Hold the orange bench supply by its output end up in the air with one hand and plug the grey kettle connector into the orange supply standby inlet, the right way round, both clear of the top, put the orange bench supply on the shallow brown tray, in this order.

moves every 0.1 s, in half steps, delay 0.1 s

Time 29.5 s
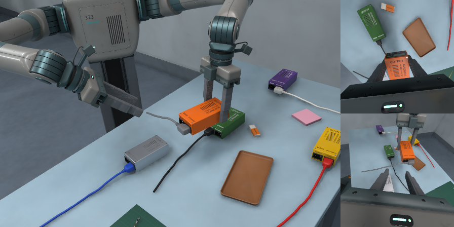C534 R465626444570566526534501406060e347582476 L525645453490599493560500420070e548571542

L588504454496450504500
L591508454496450504500
L588516454497450503500
L584542455497452503500
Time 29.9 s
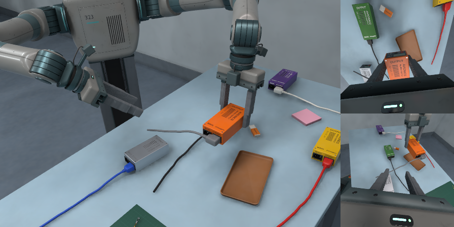C534 R465626444570566526534501406060e347582476 L539647446491599489579501438070e547575539

L575568461496456501500
L554600472496468501500e482570465
L533620483e486572473
L513622493497492500500
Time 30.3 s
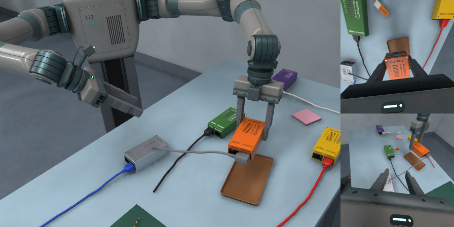C534 R465626444570566526534501406060e347582476 L549661440492599487589501455070e544584535

L503610500
L497586503
L497558503
L497530503
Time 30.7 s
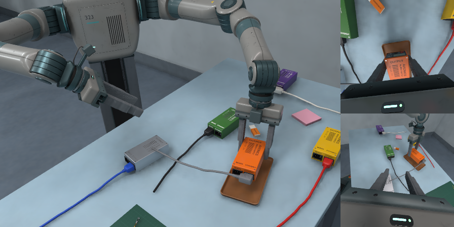C534 R465626444570566526534501406060e347582476 L550677440493599486590501456070e544592533

hold
hold
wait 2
L497502503
L497508503
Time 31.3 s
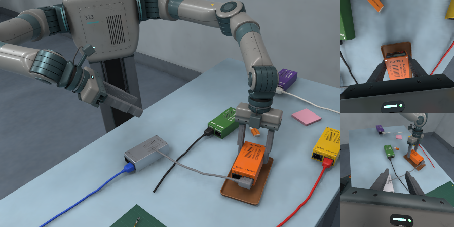C534 R465626444570566526534501406060e347582476 L550679440493599486590501456070e544594533

L500516503499498499500
L500520503
L500520503
L498518504
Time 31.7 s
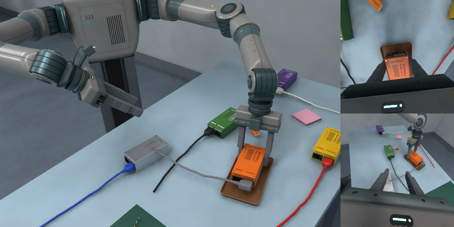C534 R465626444570566526534501406060e347582476 L550682440493599486590500457070e543596532

L498514504497500500500
L497510503
L499506501
hold
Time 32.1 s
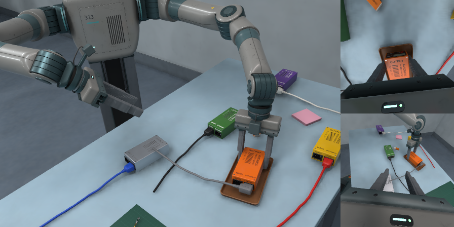C534 R465626444570566526534501406060e347582476 L551685440494599486590500457070e544597533

hold
R499498501
hold
hold
L497494503
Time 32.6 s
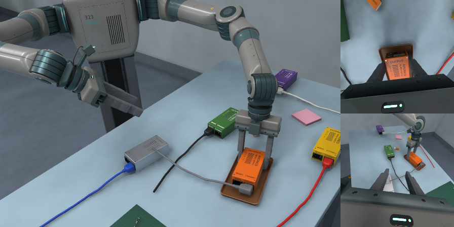C534 R465626444570566526534501406060e347582476 L551685440493599486590500457070e543598532

hold
hold
L497496503499500501500
L497494503
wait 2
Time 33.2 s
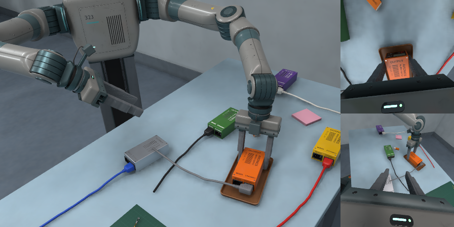C534 R465626444570566526534501406060e347582476 L551685440493599486590500457070e543598532

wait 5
L497496503500500500510
L497496503500500500507
hold
L498500504
hold
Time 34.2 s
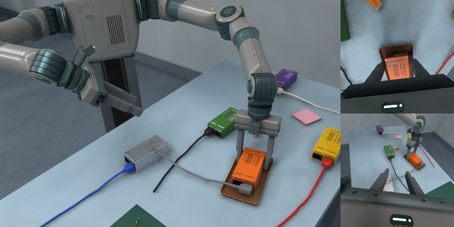C534 R465626444570566526534501406060e347582476 L550685440493599486590500457077e543598532

L500492503
L499482501499500499500
L499460501
L497436503
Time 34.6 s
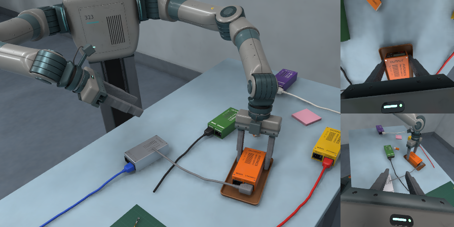C534 R465626444570566526534501406060e347582476 L551684440493599486590500457077e544597533

L497412503
L496398504
L497394503
L498400504e487452495
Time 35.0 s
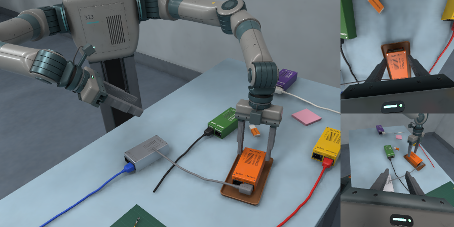C534 R465626444570566526534501406060e347582476 L551671440494599486590499457077e545589534

L498418504
L497438503
L497464503
L497480503
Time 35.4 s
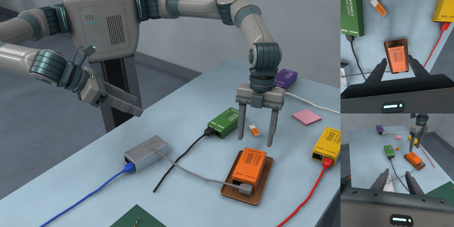C534 R465626444570566526534501406060e347582476 L551659440494599486590499457077e544583535

hold
hold
hold
hold
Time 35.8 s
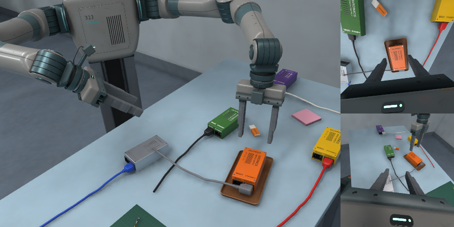C534 R465626444570566526534501406060e347582476 L551658440494599486590500457077e544583535

hold
hold
hold
hold
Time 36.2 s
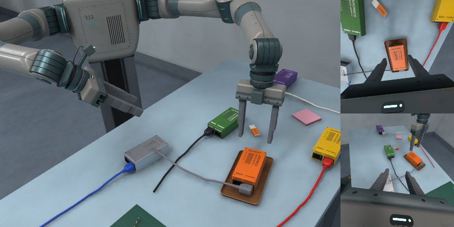C534 R465626444570566526534501406060e347582476 L551658440494599486590500457077e544583535

hold
hold
hold
hold
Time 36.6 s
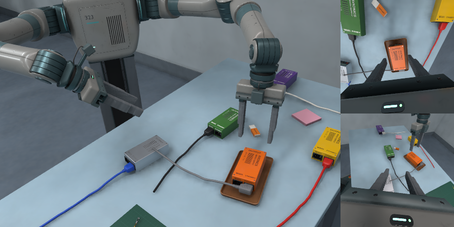C534 R465626444570566526534501406060e347582476 L551658440494599486590500457077e544583535

done
